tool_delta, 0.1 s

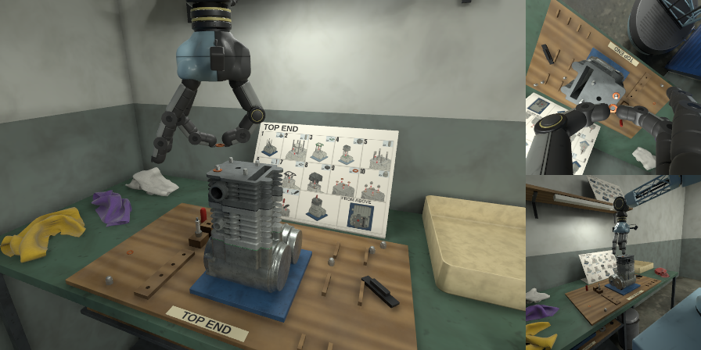R -76 127 497, 0 100 2, -99 0 -15, 8, tips 0 -17 158, 30 97 176, 0 14 160, -30 95 176. Base. Camera 442, 0 35 94, 100 1 0

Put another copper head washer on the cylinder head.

R527465501500501501492t500505498i500500500m500493497r500501500 B500500500
